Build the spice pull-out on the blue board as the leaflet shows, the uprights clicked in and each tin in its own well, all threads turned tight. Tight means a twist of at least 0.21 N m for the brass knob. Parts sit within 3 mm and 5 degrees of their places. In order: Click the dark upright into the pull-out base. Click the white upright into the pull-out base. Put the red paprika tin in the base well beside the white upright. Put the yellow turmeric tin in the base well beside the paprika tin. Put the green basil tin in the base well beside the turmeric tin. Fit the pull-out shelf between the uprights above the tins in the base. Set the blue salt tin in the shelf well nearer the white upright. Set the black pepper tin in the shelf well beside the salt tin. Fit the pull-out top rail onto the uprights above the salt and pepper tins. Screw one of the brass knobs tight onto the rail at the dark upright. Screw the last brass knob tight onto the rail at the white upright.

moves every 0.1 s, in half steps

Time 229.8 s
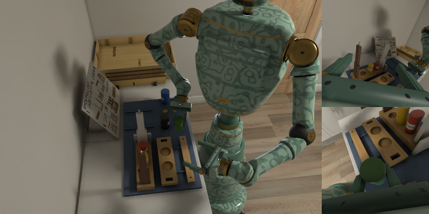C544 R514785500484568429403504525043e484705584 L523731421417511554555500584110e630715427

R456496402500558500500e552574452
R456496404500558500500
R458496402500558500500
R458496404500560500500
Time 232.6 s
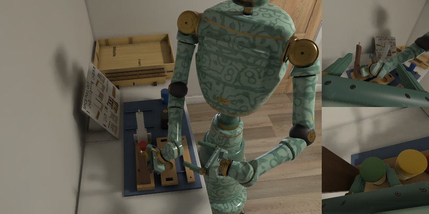C544 R468796440429570491492504600043e513723508 L523731420417511554555500584110e631715427

hold
R500502502
R500502502500500500500
R500502502500500500510
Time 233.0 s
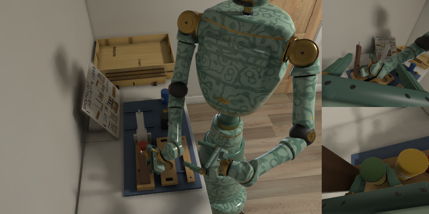C544 R468797439429570491492504600044e513723508 L523731421417511554555500584110e631715427

R500502502500500500509
hold
hold
hold
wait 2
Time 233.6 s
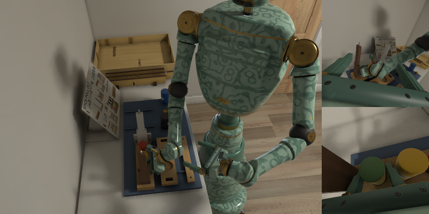C544 R468797440429570491492504600052e513723508 L523731420417511554555500584110e631715427

R514484501
R530466503
R546448506
R556438510502496498507
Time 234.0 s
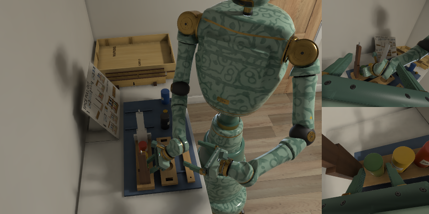C544 R475788440429570490491504599053e516726514 L523731421417511554555500584110e631715427

R553450516508476494500e506522562
R543472522514456491507
R531492525516444489500
R525502525519440487507
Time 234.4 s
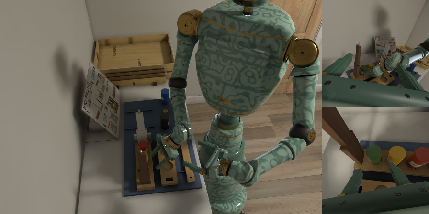C544 R484783445440576475458497591073e514730529 L523731421417511554555500584110e630715427

R523506525519440485500
R525506527519438485507
R525506529519438485500
R525506531521438483508
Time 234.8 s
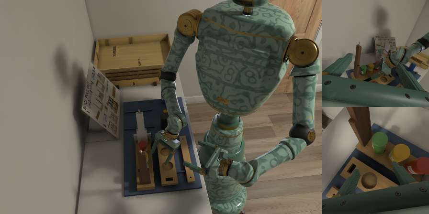C544 R489784450459584464425492566080e501728541 L523731420417511554555500584110e630715427

R525506529521438483500
R525506531519438483506
R525506533519440483500
R525510533519440485505
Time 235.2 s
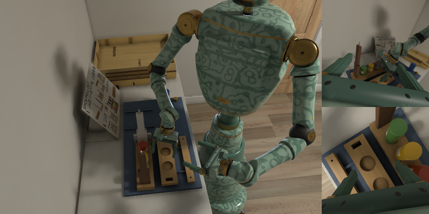C544 R495786457489593465402495519099e488721547 L523731421417511554555500584110e630715427

R523528529517446485500
R517548525513456486500
R509552516508474492500
R504542508504490498500
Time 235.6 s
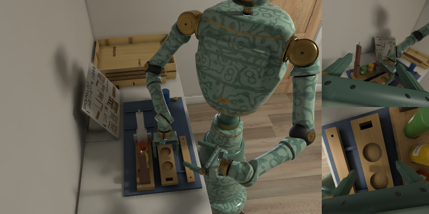C544 R498795461504596471400501492099e483718545 L523731421417511554555500584110e630715427

R502522502
hold
R500500500
R500500500
R500502500
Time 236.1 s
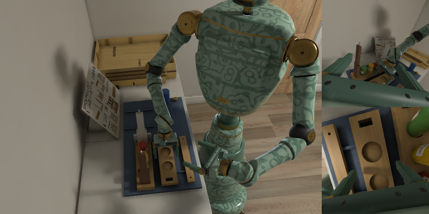C544 R498797461504596471400501492099e484719544 L523731421417511554555500584110e630715427

R502512502
R502526502500498498500
R500534500
R498534500
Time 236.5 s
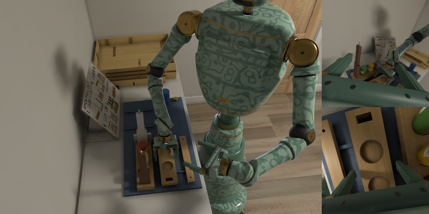C544 R498803461505596472400502491099e485720543 L523731421417511554555500584110e630715427

R500530502
R502524502
R502514502
hold
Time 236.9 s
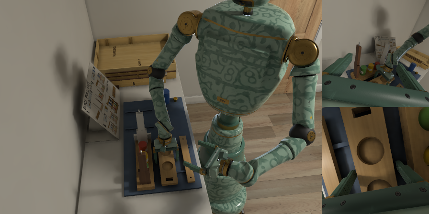C544 R499808461505596471400502491099e487721541 L523731421417511554555500584110e630715427

hold
R500500500500500500460
R500500500500500500460
R500498500500500500460
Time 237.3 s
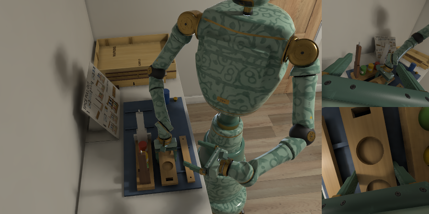C544 R498808461504596471400502491079e487721541 L523731421417511554555500584110e630715427

R500498500500500500490
R500498500500500500490
R500498500500500500490
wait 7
R502498500
hold
hold
hold
R500476500e497500514
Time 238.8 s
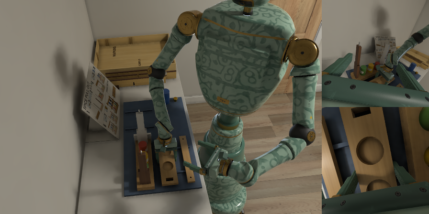C544 R499808461505596472400502491080e487721541 L523731420417511554555500584110e630715427

R500452500e487494522
R500428500e475484521
R498410500
R496400498
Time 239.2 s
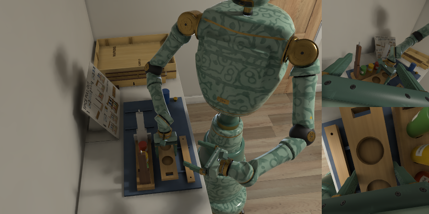C544 R499793462504596471400502491080e483718546 L523731420417511554555500584110e631715427

R492396496500500500500
R492396494
R492394494500502500500
R492394494
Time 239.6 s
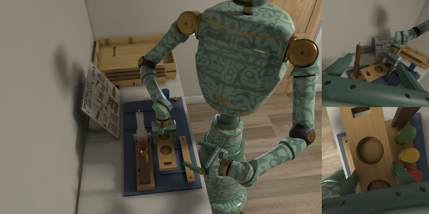C544 R497770461504596471400502491080e474711547 L523731420417511554555500584110e631715427

R490394494e470468489
R490394494
R490394492
R484396491
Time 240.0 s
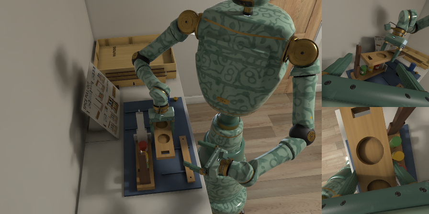C544 R495748460504596471400502491080e468703544 L523731421417511554555500584110e630715427

R472402493
R446426492
R418450489
R406476488500502500500
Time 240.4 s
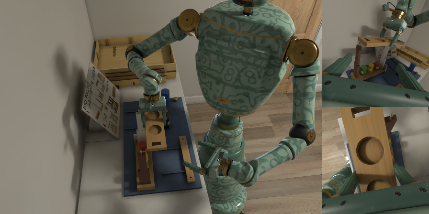C544 R484732459504596472400502491080e461693543 L523731421417511554555500584110e631715427

R410496493
R440514496e504506508
R472526499
R492520500
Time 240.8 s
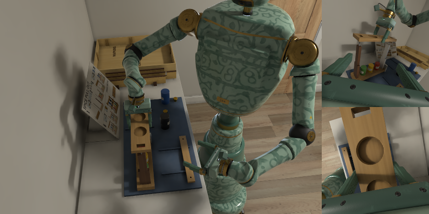C544 R470734457504596472400502492080e461693544 L523731420417511554555500584110e631715427

hold
hold
R502512502
R502526502
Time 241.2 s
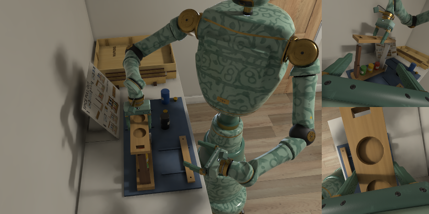C544 R470736457504596472400501492080e462694545 L523731420417511554555500584110e630715427

R502530500
R502530500502498500500
R502522500
R500516502
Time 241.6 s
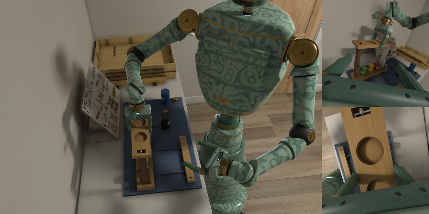C544 R470743457504596473400501491080e463697544 L523731420417511554555500584110e630715427

R500512502
R502510502
R502506500
hold
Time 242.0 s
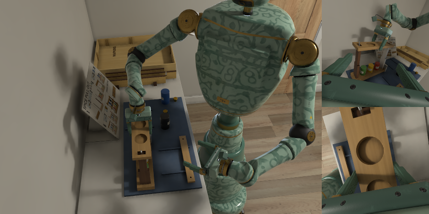C544 R470745457504596472400501491080e464698545 L523731421417511554555500584110e630715427

hold
hold
R500518502
R500540502
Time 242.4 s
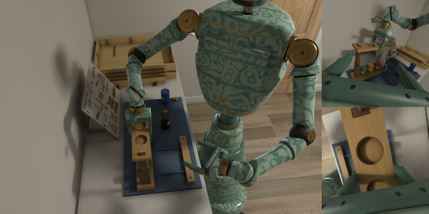C544 R470747457504596473400501491080e464699545 L523731421417511554555500584110e630715427

R502556500
R500564500
R500570502498500500500
R502568502
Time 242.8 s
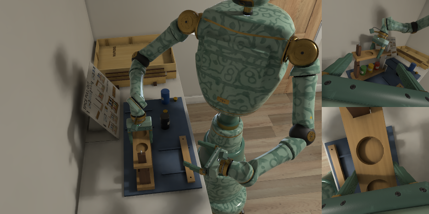C544 R470761456504596472400502491080e468704545 L523731421417511554555500584110e630715427

R502558502
R500544500
R500530500e516518497
R502520502e512514498
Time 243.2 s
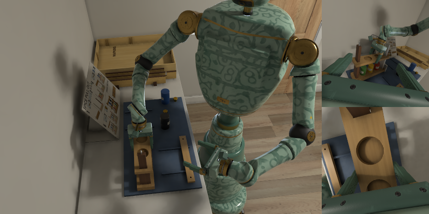C544 R470772456504596472400502491080e472708544 L523731420417511554555500584110e631715427

R502510502
hold
R500500500
hold
R500502500500502500516
hold
